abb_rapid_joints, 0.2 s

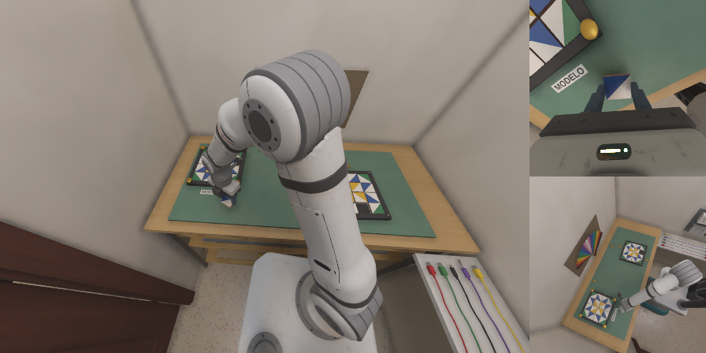R joints -53 25 118 0 37 75, 338 365 68, 0 0 -100, -38 -93 -1, 47. Torso joints 467. Base. Camera -2 163 672, 61 10 -78, 16 -99 0
MoveAbsJ [-52.7,25.1,117.9,0.0,36.7,74.9], vmax, fine, tool0;
g_MoveTo 46.8;
Set_torso [467.2];
Set_base [0.0,0.0,0.0];

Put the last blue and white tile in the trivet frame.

MoveAbsJ [-47.9,21.0,123.8,0.0,34.9,75.6], vmax, fine, tool0;
g_MoveTo 37.1;
